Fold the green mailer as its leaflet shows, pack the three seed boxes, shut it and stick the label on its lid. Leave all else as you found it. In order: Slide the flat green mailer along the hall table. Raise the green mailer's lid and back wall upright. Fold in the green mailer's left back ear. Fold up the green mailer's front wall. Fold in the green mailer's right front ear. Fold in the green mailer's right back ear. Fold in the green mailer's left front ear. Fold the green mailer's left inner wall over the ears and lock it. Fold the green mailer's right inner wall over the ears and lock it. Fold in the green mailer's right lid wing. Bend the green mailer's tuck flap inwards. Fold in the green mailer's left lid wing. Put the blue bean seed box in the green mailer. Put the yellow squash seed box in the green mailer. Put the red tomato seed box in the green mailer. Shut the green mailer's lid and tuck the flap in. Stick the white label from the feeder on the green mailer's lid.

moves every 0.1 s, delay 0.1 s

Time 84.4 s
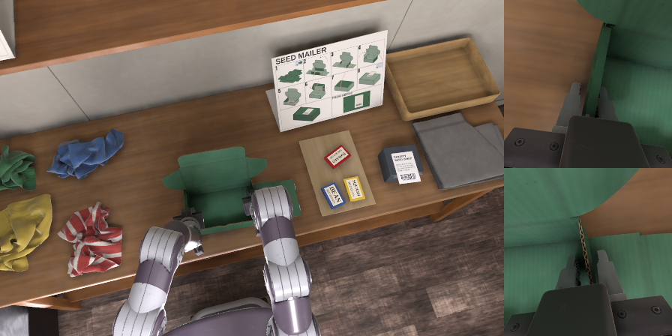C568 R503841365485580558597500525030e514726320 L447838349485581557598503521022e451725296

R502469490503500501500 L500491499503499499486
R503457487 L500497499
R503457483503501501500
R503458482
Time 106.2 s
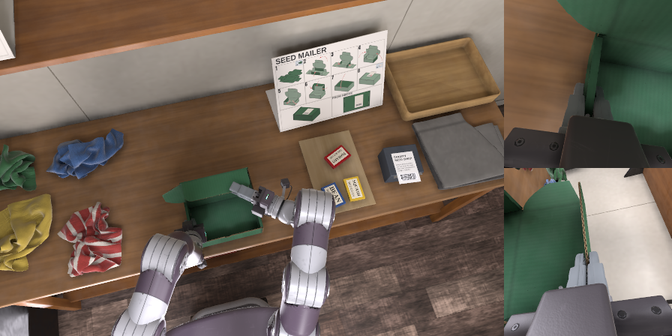C568 R487788354411508544497401512006e536716314 L449833338485579560597501524013e454721290

R498484507462501490540
R498490505476501494540
R499495502491500498526
hold
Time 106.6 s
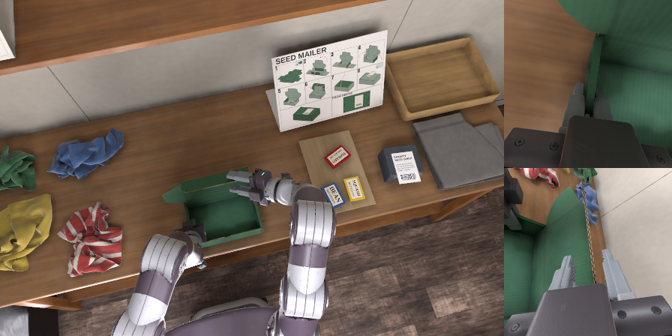C568 R486782356414540531485421559046e532700303 L449833339485579560597500523013e454720290

R503497498501500500500
R514492493
R527486488
R534483486
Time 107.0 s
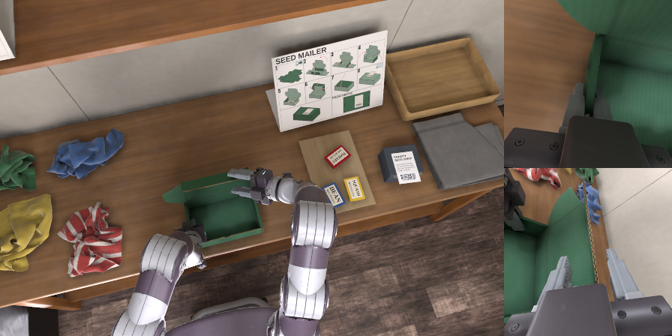C568 R489781356414540531485421560050e534699302 L449833339485579560597500523013e454720290

R533483487500500500500
R520489492
R507496496
hold
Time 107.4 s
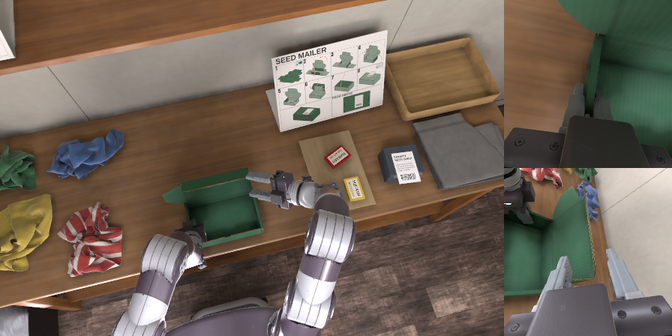C568 R501775351414540532485421560050e540695296 L449833338485579560597500523013e454720290

hold
R509508495493511502496
R519517492486523505491
R524521490483528506500
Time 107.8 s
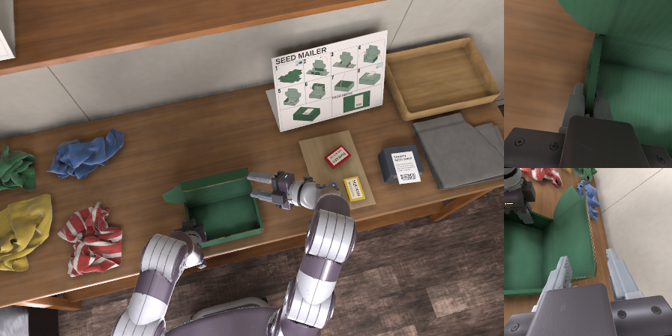C568 R503777351415540535490424564046e541695295 L449833339485579560597500523013e454720290

R524522490482528506496
R522522491482528506500
R520523492483528506500
R513524493483528506500
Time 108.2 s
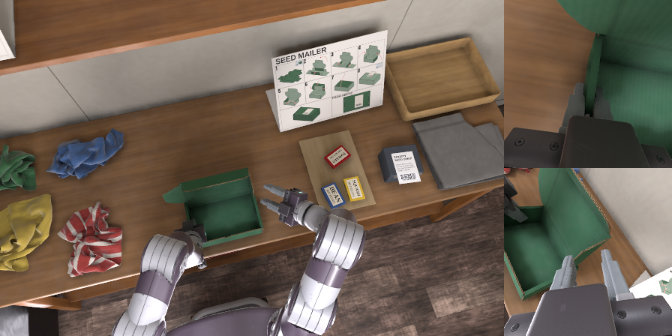C568 R513786347430545556526443578037e544695293 L449833339485579560597500523013e454721290

R505524496483529507500
R495525500483529507500
R488526502483528507497
R485527501482528507497
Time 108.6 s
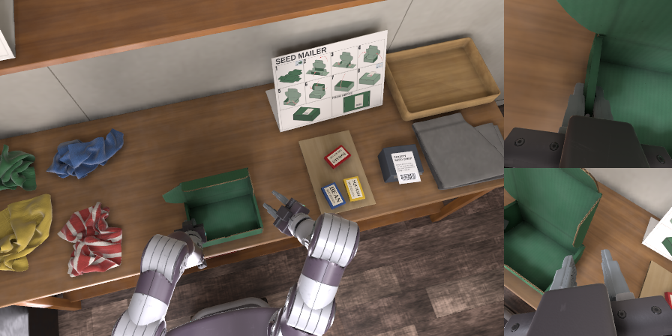C568 R516795346448553567558464573037e541697295 L449833339485579560597501523013e454721290

R484526500483529506500
R484527500483529506500
R484531501483527507500
R487542501485521505500
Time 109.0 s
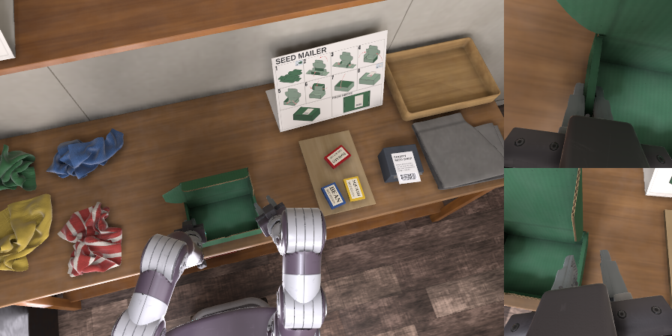C568 R510809347474569568589489545034e525700300 L449833339485579560597500523013e454720290

R491550502489514502500
R495540505494507501500
R496524509498503500500
R496514510
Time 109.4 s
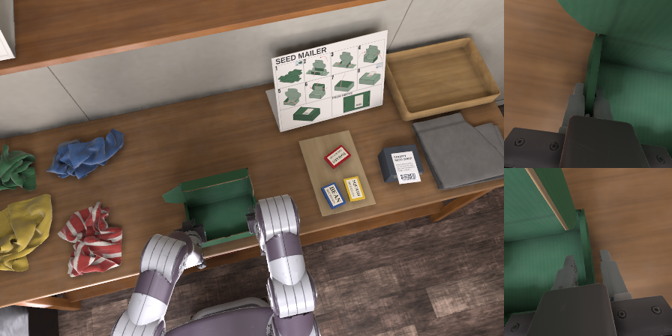C568 R507827348485579560597500524034e515713310 L449833339485579560597500523013e454720290

R497512510500500500475
R498508506
hold
hold
